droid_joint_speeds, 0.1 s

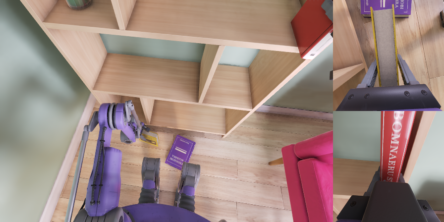R joints 33 -18 75 101 34 -99, 518 -341 1031, 99 0 -14, 0 -100 0, 32. L joints 9 76 161 18 82 67, 392 200 162, -5 -27 -96, -98 18 0, 48. Torso joints 21. Head 8 64. Camera 69 9 1269, 43 6 -90, 14 -99 0

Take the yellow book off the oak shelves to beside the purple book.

[0.00, 0.00, 0.00, 0.00, 0.00, 0.00, 1.00, -0.22, -0.01, 0.13, -0.45, -0.22, 0.29, 0.40, 0.000, 0.00, 0.00]
